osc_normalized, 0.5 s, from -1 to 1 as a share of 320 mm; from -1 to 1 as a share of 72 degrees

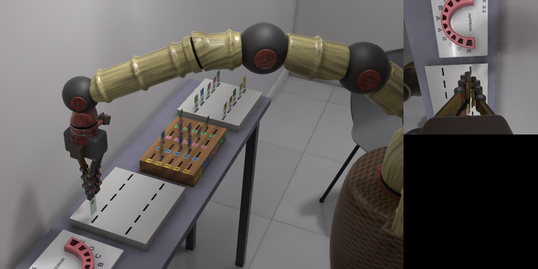R 635 545 133, 0 -1 -100, 95 31 0, 0. Base. Camera -284 1226 1083, 52 -63 -57, -76 -65 3

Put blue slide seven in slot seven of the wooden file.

[0.016, -0.088, 0.191, 0.001, -0.003, -0.200, 1.00, 0.000, 0.000, 0.000]
